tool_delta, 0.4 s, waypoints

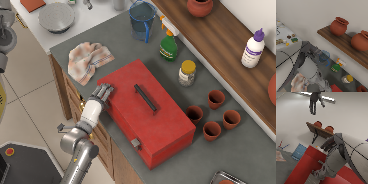R -115 1486 916, 41 52 75, 27 -86 44, 75, tips 11 6 134, 25 97 135, 6 98 135, -11 98 131. L -146 1181 1158, 71 67 -22, -8 -23 -97, 104, tips 9 10 133, 25 -112 135, 7 -113 135, -11 -113 131. Camera 1621, 1 85 53, 100 -1 0

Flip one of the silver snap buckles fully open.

R500507495501500500504t499496499i500500499m500500500r500500500 L500500500500500500500
